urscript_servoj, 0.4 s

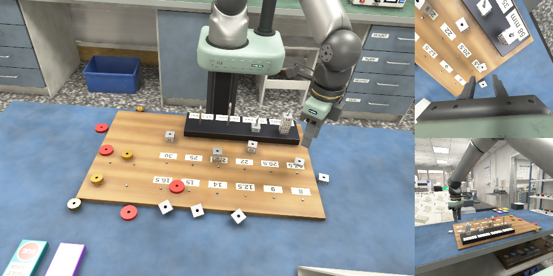R joints -11 43 14 84 -12 54 -27, 598 209 103, 0 0 -100, -83 56 0, 38. Torso joints 505. Base. Camera 1186 -27 579, -76 -2 -65, -6 100 5
servoj([-0.1994, 0.7530, 0.2419, 1.4692, -0.2028, 0.9445, -0.4792])
rq_move(168)
set_torso([0.505])
set_base([0.000, 0.000, 0.0000])

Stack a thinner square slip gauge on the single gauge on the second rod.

servoj([-0.2380, 0.9642, 0.3043, 1.2094, -0.2917, 1.0084, -0.7442])
